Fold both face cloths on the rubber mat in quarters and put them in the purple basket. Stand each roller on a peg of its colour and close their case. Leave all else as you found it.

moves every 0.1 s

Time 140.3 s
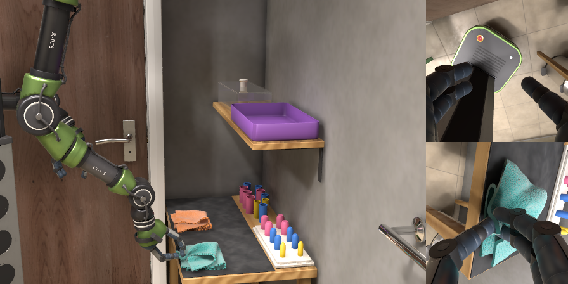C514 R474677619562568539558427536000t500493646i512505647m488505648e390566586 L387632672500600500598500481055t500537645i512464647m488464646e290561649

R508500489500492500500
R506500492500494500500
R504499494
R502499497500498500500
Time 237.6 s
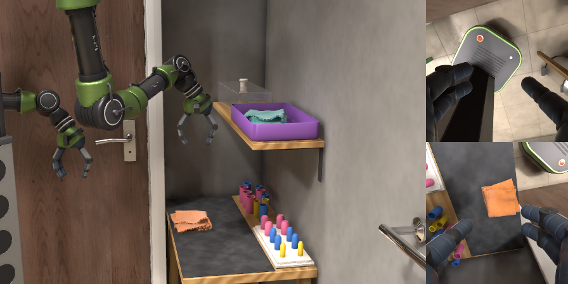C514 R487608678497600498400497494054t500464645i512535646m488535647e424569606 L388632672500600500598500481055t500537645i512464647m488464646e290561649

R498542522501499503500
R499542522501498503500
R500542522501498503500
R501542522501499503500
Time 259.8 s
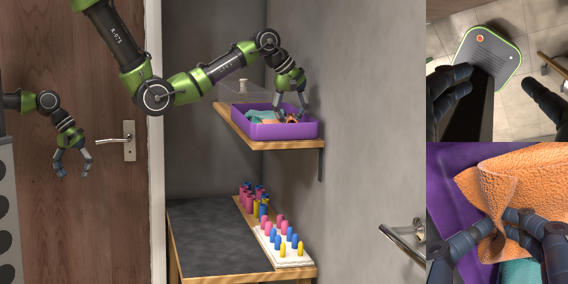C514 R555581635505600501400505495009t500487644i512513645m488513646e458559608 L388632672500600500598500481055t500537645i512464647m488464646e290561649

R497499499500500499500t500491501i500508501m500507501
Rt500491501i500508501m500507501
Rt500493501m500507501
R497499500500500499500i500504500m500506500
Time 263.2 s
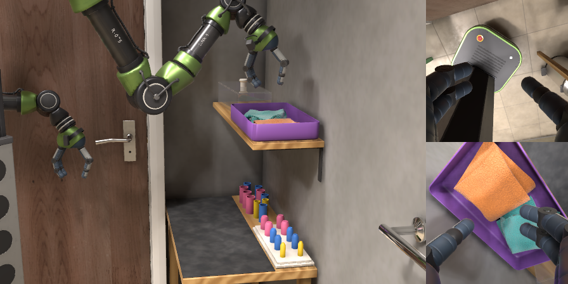C514 R538553636517598503411515544051t500465646i512534646m488533646e456559614 L388632672500600500598500481055t500537645i512464647m488464646e290561649

R496498496502504499500
R494498491503508498500
R491497487504511497500
R489496483505515497500
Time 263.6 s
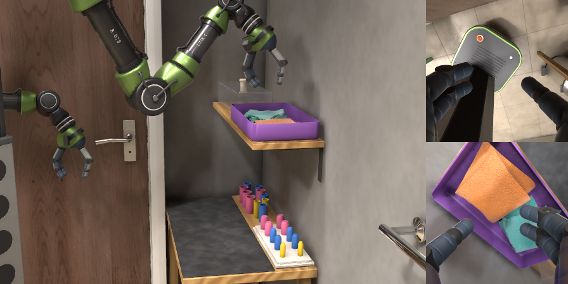C514 R537552634520598504415515551051t500465646i512534646m488533646e454560613 L388632672500600500598500481055t500537645i512464647m488464646e290561649

R488496481506517496500
R488496479507518496500
R487496479508518496500
R488496480507517497500
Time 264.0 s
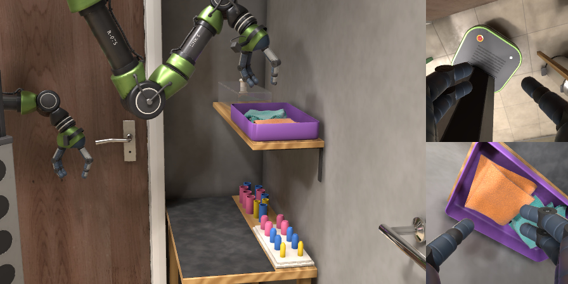C514 R533551627525596508428514568051t500465646i512534646m488533646e451562610 L388632672500600500598500481055t500537645i512464647m488464646e290561649

R489496483507515497500
R492497487505512498500
R494499491503508499500
hold
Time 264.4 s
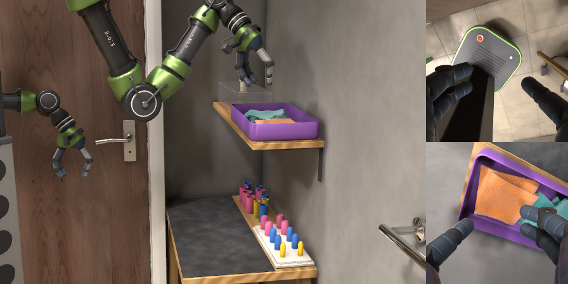C514 R530550623530595510440510579051t500465646i512534646m488533646e449563608 L388632672500600500598500481055t500537645i512464647m488464646e290561649

R498499497501502500500
hold
hold
hold
R500499503501501499500
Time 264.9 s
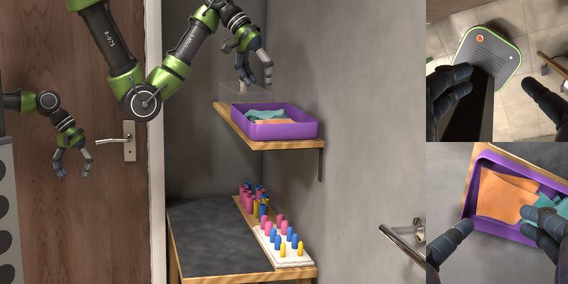C514 R530550622530595510441510580051t500465646i512534646m488533646e449563608 L388632672500600500598500481055t500537645i512464647m488464646e290561649

R501499508504502497500
R504498517508504494500
R507497525513506491500
R510494534519509488500
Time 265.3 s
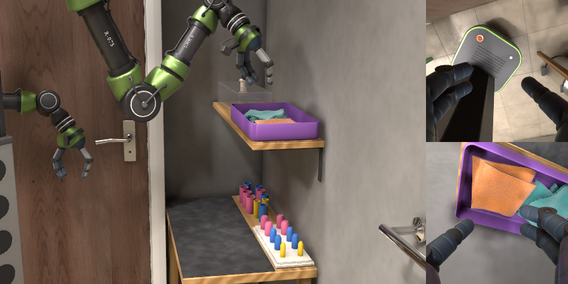C514 R532550627536592516445507583051t500465646i512534646m488533646e449563609 L388632672500600500598500481055t500537645i512464647m488464646e290561649

R512492541524511486500
R512489546528512485500
R510487547530513485500t500501500i500499500m500499500
R508484546532513486500
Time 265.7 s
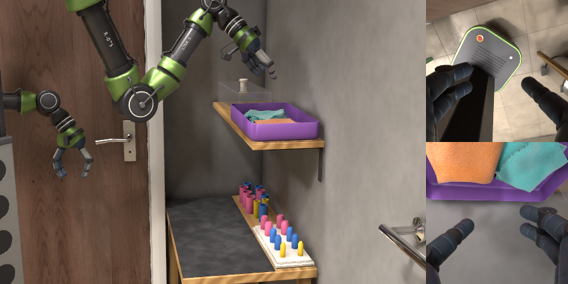C514 R537547643554576535457489590051t500465646i512533646m488533646e446564610 L388632672500600500598500481055t500537645i512464647m488464646e290561649

R506483544533513488500
R505481541533513489500
R502481539534513491500t500501500
R500481536534513493500
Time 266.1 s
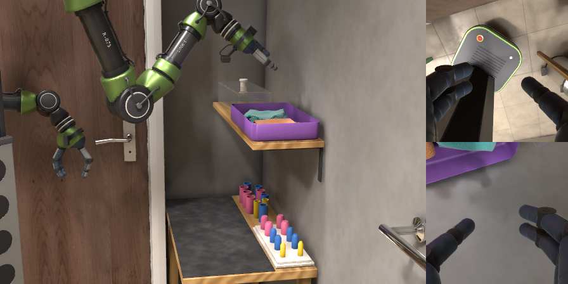C514 R540540658570551550468460586049t500466646i512533646m488533646e443564611 L388632672500600500598500481055t500537645i512464647m488464646e290561649

R498481533535513494500
R496481530535513496500
R495482527536514497500t500501500
R493484524536514499500
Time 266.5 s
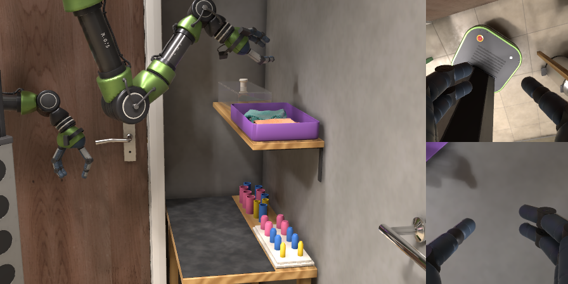C514 R539533669581524554477429567049t500467646i512533646m488533646e440565612 L388632672500600500598500481055t500537645i512464647m488464646e290561649

R492486521536513501500
R490488518536513502500
R489491516536513504500t500501500
R488494514536513506500t500500499i500499500m500499500
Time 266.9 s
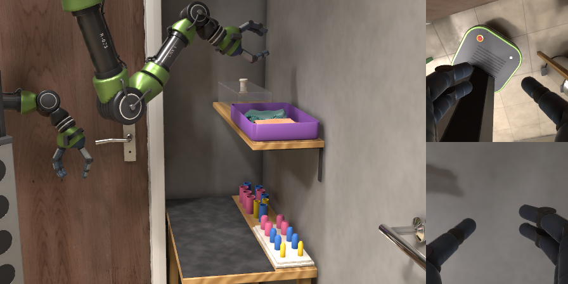C514 R537529676589504546487407534048t500467646i512533646m488533646e436566613 L388632672500600500598500481055t500537645i512464647m488464646e290561649

R487497513536513507500t500500499
R486500511536513509500t500499500
R484503510535512511500t500500501
R483507509535512513500t500504500i500497500m500497500
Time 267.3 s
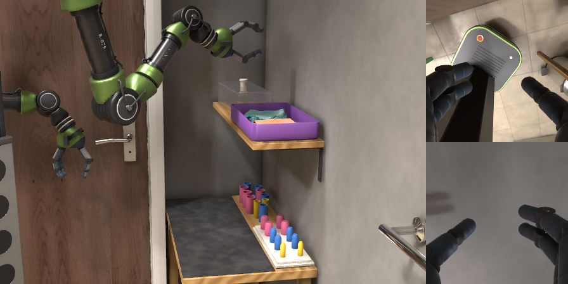C514 R532528681595497531498400494048t500467645i512532646m488532646e433566613 L388632672500600500598500481055t500537645i512464647m488464646e290561649

R482510508535513514500t500501500i500500501m500500501
R480514509534513516500i500499500m500499500
R479517509534513517500
R476521510533512519500
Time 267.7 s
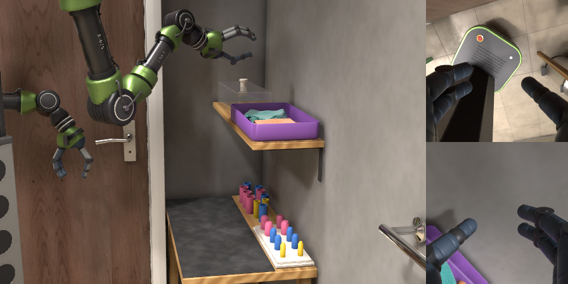C514 R526533684599504516511412454045t500468645i512531647m488531647e431567613 L388632672500600500598500481055t500537645i512464647m488464646e290561649

R474524511532512520500
R471526512531512522500
R469527513531512523500t500501500m500499500
R466529514530512525500m500499500
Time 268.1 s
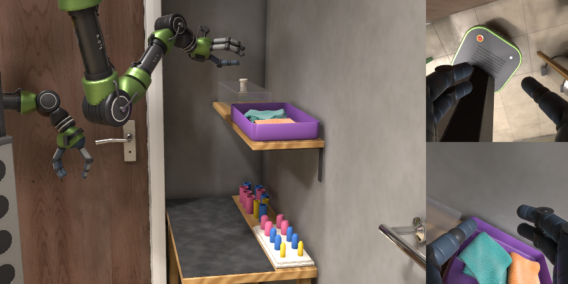C514 R517542688597524507520440423045t500468645i512531646m488530647e428568612 L388632672500600500598500481055t500537645i512464647m488464646e290561649

R464530516529512526500m500499500
R461531518528511528500m500501500
R459530518526511528500m500501500
R462526517522509525500m500501500
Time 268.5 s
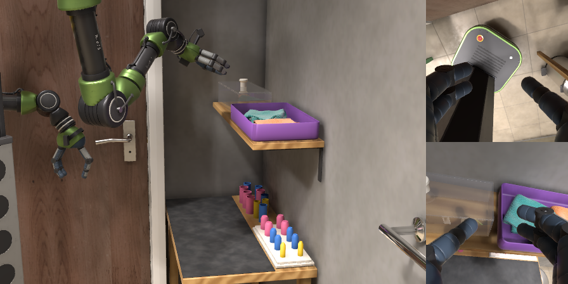C514 R504553694585551507522477405044t500469645i512531646m488530647e425568611 L388632672500600500598500481055t500537645i512464647m488464646e290561649

R466521514518508521500m500499500
R475515510513505516500m500499500
R482509506509503511500
R490504503505502506500
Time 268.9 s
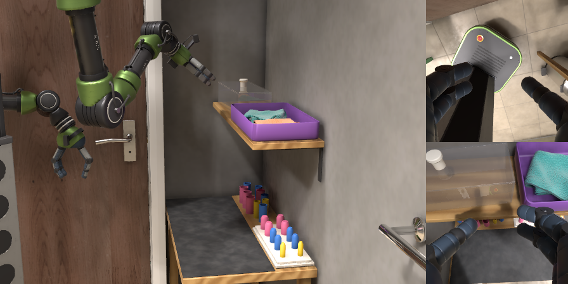C514 R494560699574567511517498401044t500469645i512531646m488530647e424568610 L388632672500600500598500481055t500537645i512464647m488464646e290561649

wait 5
R500500498
hold
hold
R500500498 L499500499
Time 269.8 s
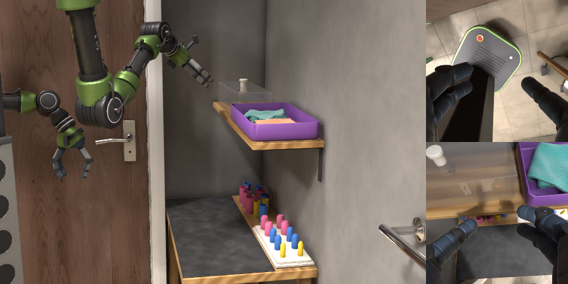C514 R493561699572568512516500401044t500469645i512531646m488530647e424568610 L388632672500600500598500481055t500537645i512464647m488464646e290561649

R500503498e500503500 L499503499e500503500
R500507498e500508500 L499508499e500508500
R499512499e500513501 L500513499e500514500
R499517499e501518501 L500517499e500518500
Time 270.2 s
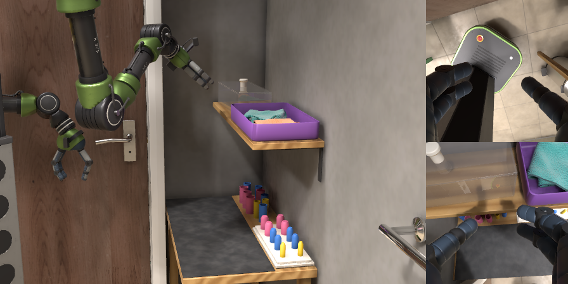C514 R493563699572568512516500401044t500469645i512531646m488530647e424571610 L387635672500600500598500481055t500537645i512464647m488464646e290563649

R499521499e500522500 L500522499e500522500
R500526499e500525499 L499526499e500525500
R500530499e499527498 L499531499e501527500
R500530498e499527498 L499530499e501527500
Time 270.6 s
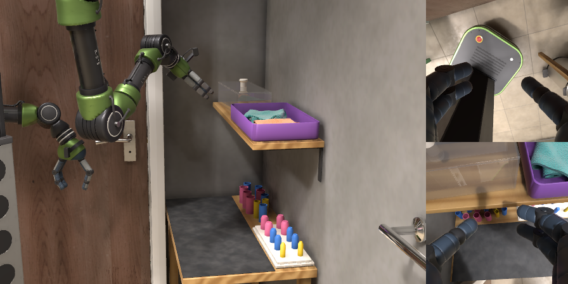C514 R493572699572568512516500401044t500469645i512531646m488530647e423579609 L387644672500600500598500481055t500537645i512464647m488464646e290571649

R499529498e499527498 L500529499e501527500
R499527499e500526499 L500527499e500526500
R499526499e500526500 L500526499e500526500
R499525499e500526500 L500526499e500526500
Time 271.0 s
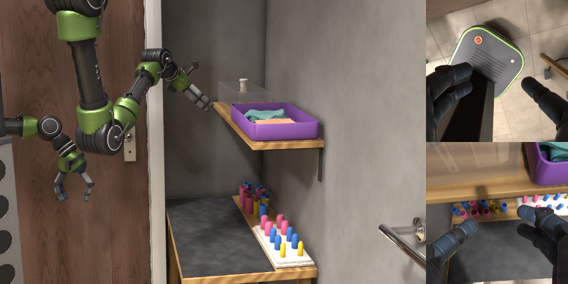C514 R493582699572568512516500401044t500469645i512531646m488530647e423588609 L388654672500600500598500481055t500537645i512464647m488464646e290580649

R499524499e501526501 L500525499e500526500
R500525499e500526501 L500526499e500526500
R500524499e501526501 L499525499e500526500
R500526499e500526500 L499526499e500526500
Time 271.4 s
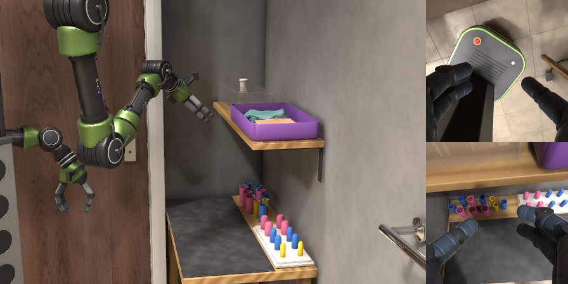C514 R493591699572568512516500401044t500469645i512531646m488530647e423597609 L388663672500600500598500481055t500537645i512464647m488464646e290589649

R499525499e500526500 L499525499e500526500
R499525499e500526500 L500525499e500526500
R499524499e500526501 L500524499e500526500
R500525499e500526500 L500526499e500526500
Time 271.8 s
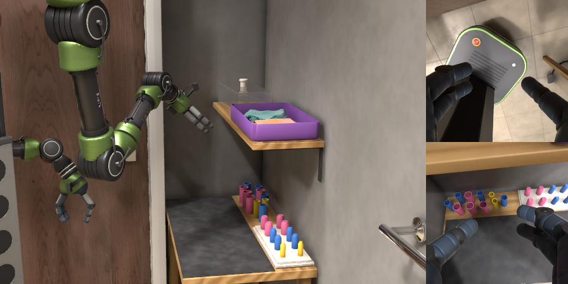C514 R493599699572568512516500401044t500469645i512531646m488530647e423606609 L388671672500600500598500481055t500537645i512464647m488464646e290598649

R500525499e500526500 L500525499e500526500
R500525499e500526500 L499525499e500526500
R499525498e500526500 L499525500e500526500
R499524498e500526501 L499525500e500526499
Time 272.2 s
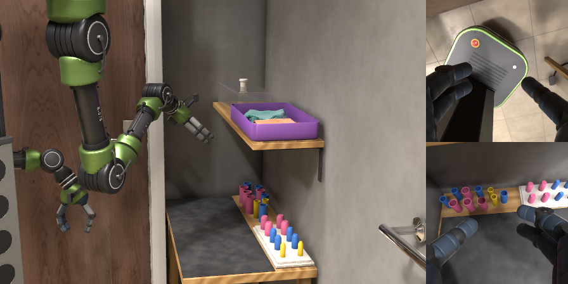C514 R493608699572568512516500401044t500469645i512531646m488530647e423615609 L388680672500600500598500481055t500537645i512464647m488464646e290607649

R499525499e500526500 L500526499e500526500
R499525499e500526500 L500526499e500526500
R500526499e500526500 L500526499e500526500
R500525499e500526501 L500525499e500526500
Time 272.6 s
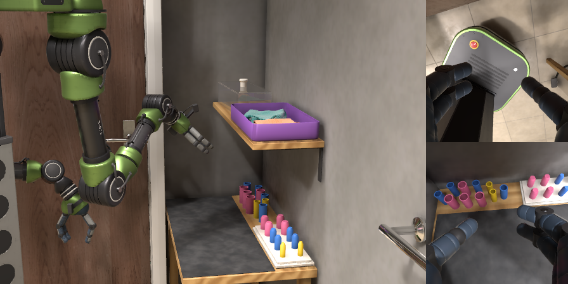C514 R493617699572568512516500401044t500469645i512531646m488530647e423624609 L388689672500600500598500481055t500537645i512464647m488464646e290616649

R500525499e500526500 L500525499e500526500
R499525499e500526500 L499525499e500526500
R499526499e500526500 L499526500e500526500
R499525499e500526500 L499526500e500526500
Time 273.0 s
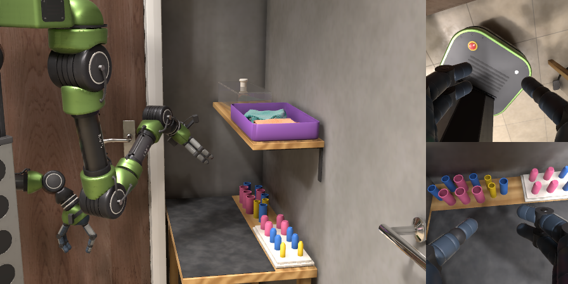C514 R493626699572568512516500401044t500469645i512531646m488530647e423633609 L387698672500600500598500481055t500537645i512464647m488464646e290625649

R500525499e500526501 L500525499e500526500
R500523499e501526501 L500523499e500526500
R500521499e501526503 L500521499e499526500
R499517499e502523503 L499517499e499523499
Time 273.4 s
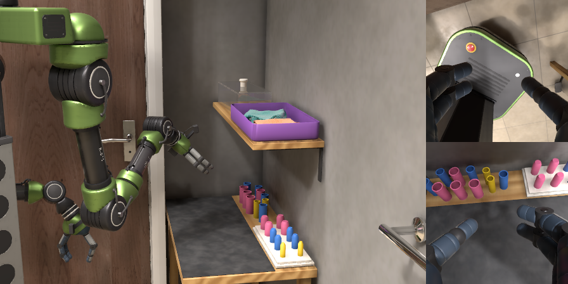C514 R493635699572568512516500401044t500469645i512531646m488530647e423642609 L388706672500600500598500481055t500537645i512464647m488464646e290634649

R499512499e501516502 L499513499e499517500
R499507499e501509501
hold
hold
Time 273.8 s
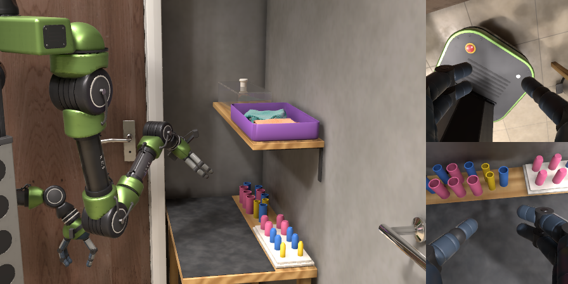C514 R493638699572568512516500401044t500469645i512531646m488530647e424646610 L387710672500600500598500481055t500537645i512464647m488464646e289638649

hold
B501499500
B508493500
B520483500
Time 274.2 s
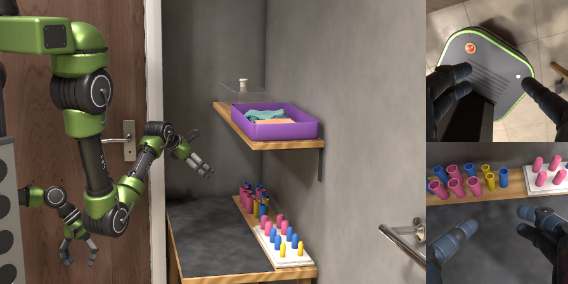C514 R495637700573568512516500401044t500469645i512531646m488530647e425646610 L389710672501600500598499481055t500537645i512464647m488464646e291638649

B529474501
B532472501
B527477500
L499500500 B516487500
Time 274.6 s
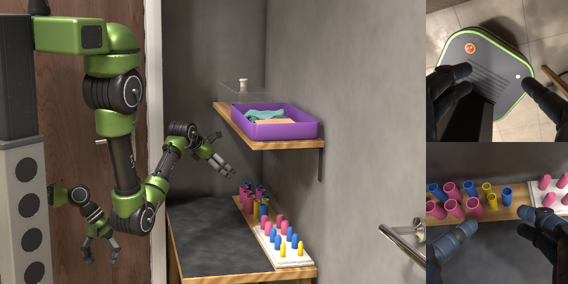C514 R514639703572569512516500401044t500469645i512531646m488530647e441646613 L407710676499600500598501481055t500537645i512464647m488464646e307638652

hold
hold
hold
hold
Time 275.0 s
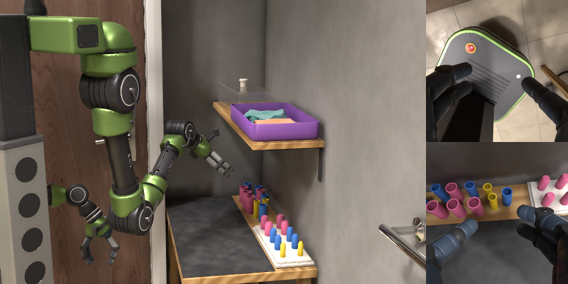C514 R511637703573568512516500401044t500469645i512531646m488530647e442646613 L405710675500600500598500481055t500537645i512464647m488464646e308638652

hold
hold
hold
hold
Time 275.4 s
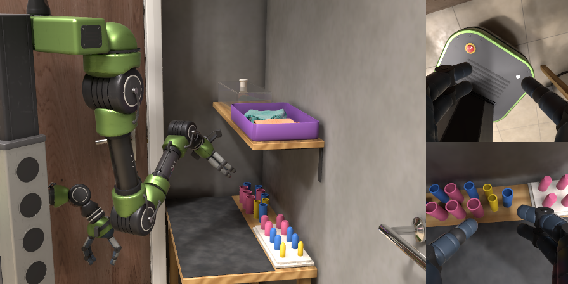C514 R512638703572568512516500401044t500469645i512531646m488530647e443646614 L406710676500600500598500481055t500537645i512464647m488464646e309638652

hold
hold
hold
hold
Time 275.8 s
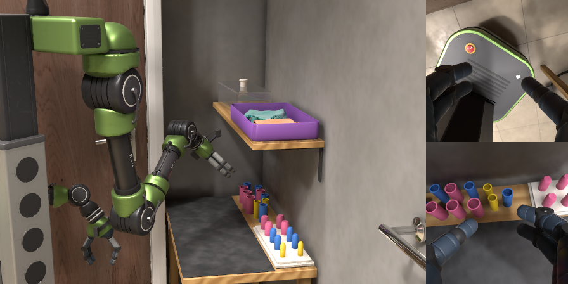C514 R512638703572568512516500401044t500469645i512531646m488530647e443646614 L406710676500600500598500481055t500537645i512464647m488464646e308638652

R501500499500498500500
R503502498500496500500
R508505497501491500500i500499500
R513508497501487500500
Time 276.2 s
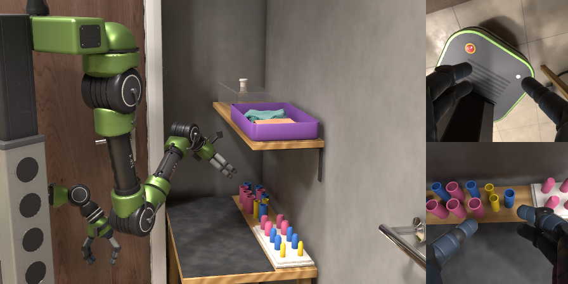C514 R514639703571568517523500403044t500469645i512530646m488530647e443646613 L406710676500600500598500481055t500537645i512464647m488464646e308638652

R518511496501482500500t500504500i500497500m500497500
R521513496501479500500t500501500i500498500m500499500
R522515496501478500500t500504499i500497499m500497499
R523516496501478500500t500499500i500499500m500499500
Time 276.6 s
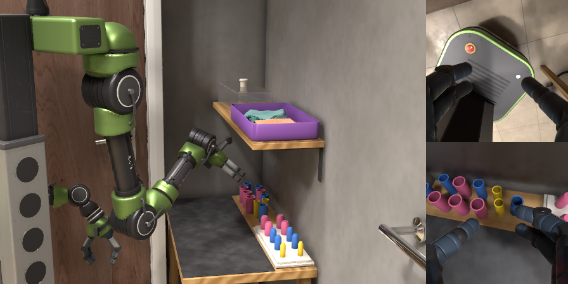C514 R521644703565568534545501411038t500472645i512528646m488528646e444646609 L406710676500600500598500481055t500537645i512464647m488464646e308638652

R523517496500478500500t500499500m500500501
R524517496500477499500t500500501m500500501
R524518497500477498500t500500501
R525519497500477498500
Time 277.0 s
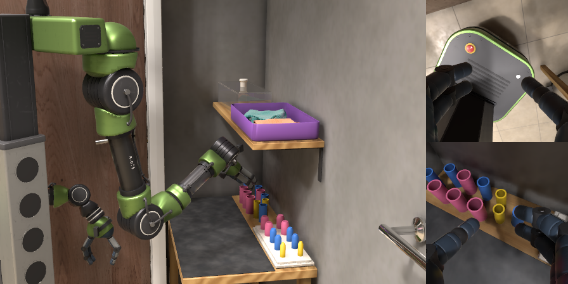C514 R529651702555567550567500426039t500471646i512528646m488528647e448646609 L406710676500600500598500481055t500537645i512464647m488464646e308638652

R525520497500477498500
R525520497500478499500
R524521497500478500500
R524521497500479500500t500501499
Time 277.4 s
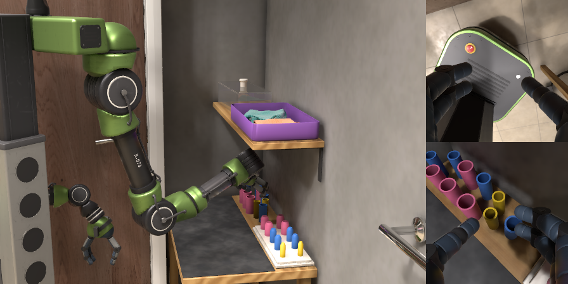C514 R537658701540567563584499446039t500471646i512528646m488527647e458644612 L406710676500600500598500481055t500537645i512464647m488464646e308638652

R521519497500481501500
R517516498500484501500
R512511499500488501500
R508507499500493500500
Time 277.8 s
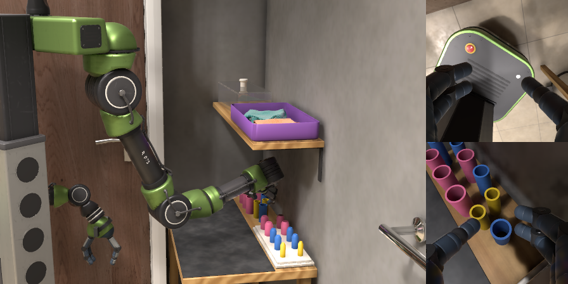C514 R543664701528567569593500463038t500472645i512528646m488527647e468640615 L406710676500600500598500481055t500537645i512464647m488464646e308638652

R503503499500496500500
hold
R500499499
hold
hold
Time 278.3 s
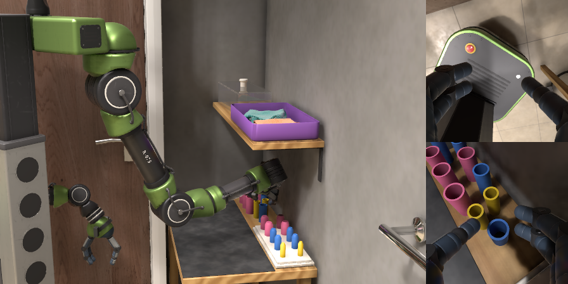C514 R544664701526567570594500465038t500472645i512528646m488527647e470639616 L406710676500600500598500481055t500537645i512464647m488464646e308638652

hold
hold
R499499500
hold
R499499501
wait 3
R499502499
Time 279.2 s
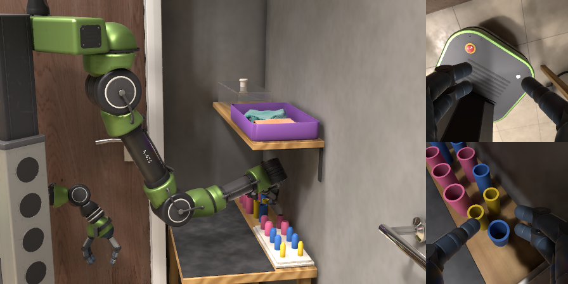C514 R544664701526567570594500465038t500472645i512528646m488527647e470639616 L406710676500600500598500481055t500537645i512464647m488464646e308638652

R499505499
R499511499
R499514499
R499517499
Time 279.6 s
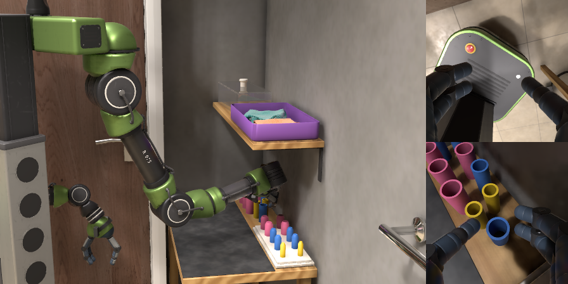C514 R543667701526567570594500465038t500472645i512528646m488527647e470639616 L406710676500600500598500481055t500537645i512464647m488464646e308638652

R499516499
R499512499
R499508499
hold
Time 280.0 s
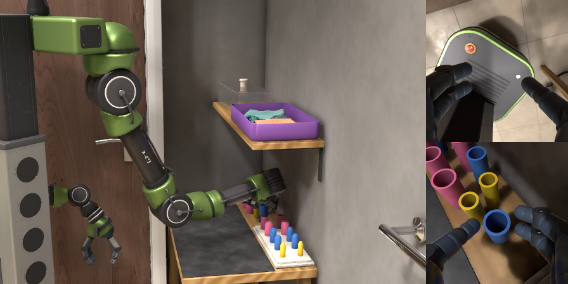C514 R543672701526567570594500465038t500472645i512528646m488527647e469639616 L406710676500600500598500481055t500537645i512464647m488464646e308638652

hold
hold
Rt500504500i500495500m500494499
hold
R499499500t500504500
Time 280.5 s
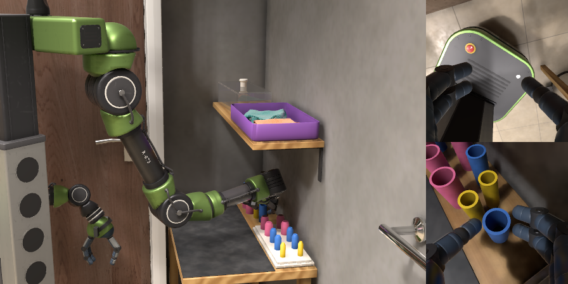C514 R543673701526567570594500465032t500475645i512524646m488524646e469639616 L406710676500600500598500481055t500537645i512464647m488464646e308638652

Rt500504500i500495500m500495500
Rt500504500
Rt500504500i500495500m500496500
Rt500499500i500495500m500501500
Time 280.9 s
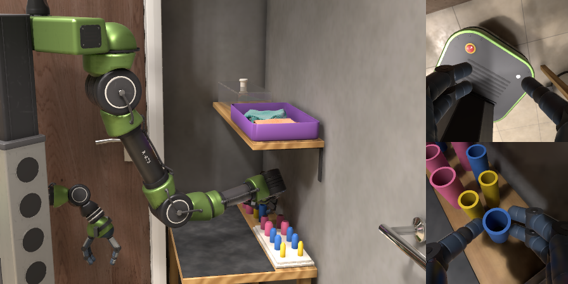C514 R543673701526567570594500465025t500478645i512520647m488520647e469639616 L406710676500600500598500481055t500537645i512464647m488464646e308638652

Rt500501500i500499500m500499500
Rt500504499i500498499m500497499
Rt500508497i500497498m500494498
Rt500509497i500494498m500493498
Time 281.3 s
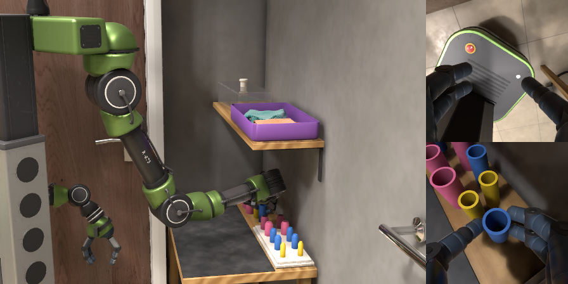C514 R543673701526567570594500465023t500479645i512519646m488520646e469639616 L406710676500600500598500481055t500537645i512464647m488464646e308638652

hold
hold
hold
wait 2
R499496499500501500500
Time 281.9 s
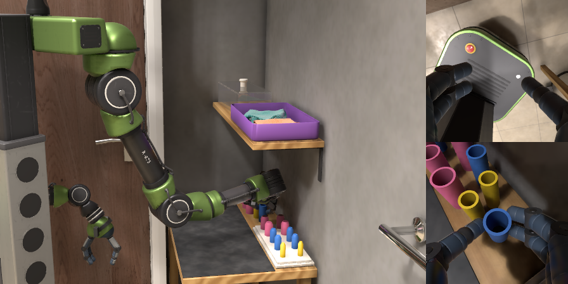C514 R543673701526567570594500465022t500480645i512519646m488520646e469639616 L406710676500600500598500481055t500537645i512464647m488464646e308638652

R499491499499501500500
R499482499497503499500
R500474498496505499500
R500467495496509499500
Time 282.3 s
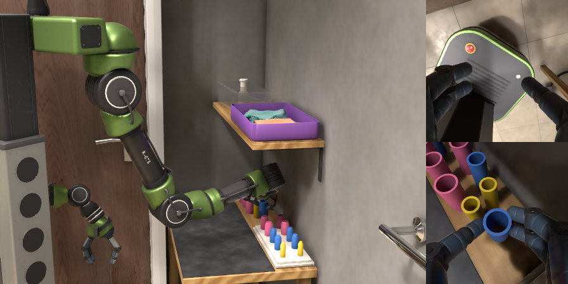C514 R543668701528569567592499462022t500480645i512519646m488520646e468639616 L406710676500600500598500481055t500537645i512464647m488464646e308638652

R501464491496514499500
R501466485498518499500
R502472481499520500500
R503479476501521500500
